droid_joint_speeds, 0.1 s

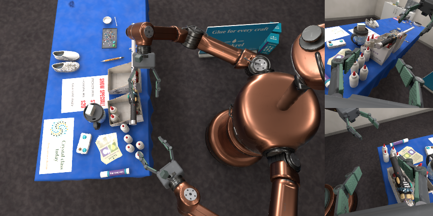R joints 97 53 -32 62 -63 91 -53, 743 -82 279, 4 81 -59, 100 0 6, 100. L joints -44 126 62 102 -7 26 -68, 722 157 238, 51 -77 -39, -83 -56 0, 100. Torso joints 124. Camera 686 256 1161, -2 -29 -96, -100 4 1

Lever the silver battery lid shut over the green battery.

[0.01, 0.00, 0.00, -0.01, 0.00, 0.01, 0.00, 0.27, 0.01, 0.00, 0.00, 0.00, -0.01, 0.00, 0.01, 0.28, 0.000]
